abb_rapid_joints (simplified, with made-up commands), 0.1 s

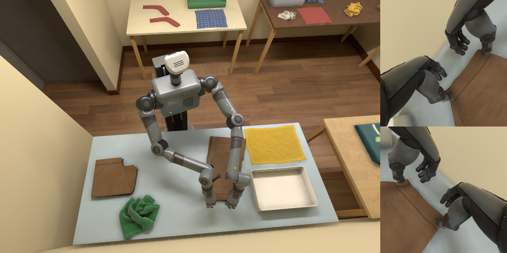R joints 51 11 -45 64 16 -72 58, 705 -14 62, -5 2 -100, 99 -12 -5, 39, tips 17 19 123, 26 74 124, 6 75 124, -15 75 121. L joints 68 29 -66 50 83 -47 -10, 750 97 60, -5 2 -100, -77 64 5, 40, tips 17 -19 123, 26 -74 124, 6 -76 124, -15 -75 121. Torso joints 657. Base. Camera 791 -186 1329, -44 16 -88, 35 93 0
T_ROB_R: MoveAbsJ [50.9,11.2,-45.2,64.4,15.7,-72.5,57.9], v10, fine, tool0;
T_ROB_R: g_MoveTo 39.4;
T_ROB_R: Set_thumb [17.1,18.7,123.1];
T_ROB_R: Set_index [26.0,74.4,124.5];
T_ROB_R: Set_middle [5.6,74.9,124.3];
T_ROB_R: Set_ring [-15.1,75.1,121.2];
T_ROB_L: MoveAbsJ [68.1,28.9,-66.0,50.2,82.6,-47.1,-9.9], v10, fine, tool0;
T_ROB_L: g_MoveTo 39.7;
T_ROB_L: Set_thumb [17.0,-18.8,123.3];
T_ROB_L: Set_index [26.0,-74.3,124.3];
T_ROB_L: Set_middle [5.6,-75.6,124.4];
T_ROB_L: Set_ring [-15.1,-74.9,120.9];
Set_torso [657.0];
Set_base [0.0,0.0,0.0];

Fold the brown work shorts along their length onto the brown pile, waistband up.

T_ROB_R: MoveAbsJ [50.1,10.2,-46.3,61.3,14.6,-69.4,58.8], v150, fine, tool0;
T_ROB_R: g_MoveTo 38.6;
T_ROB_R: Set_thumb [17.2,20.6,123.1];
T_ROB_R: Set_index [26.1,73.4,124.5];
T_ROB_R: Set_middle [5.6,75.3,124.4];
T_ROB_R: Set_ring [-15.3,75.1,121.2];
T_ROB_L: MoveAbsJ [67.5,26.0,-67.6,45.4,84.1,-44.3,-12.4], v200, fine, tool0;
T_ROB_L: g_MoveTo 39.1;
T_ROB_L: Set_thumb [17.2,-18.1,123.5];
T_ROB_L: Set_index [26.1,-74.8,123.9];
T_ROB_L: Set_middle [5.6,-74.3,124.4];
T_ROB_L: Set_ring [-15.2,-74.6,120.8];
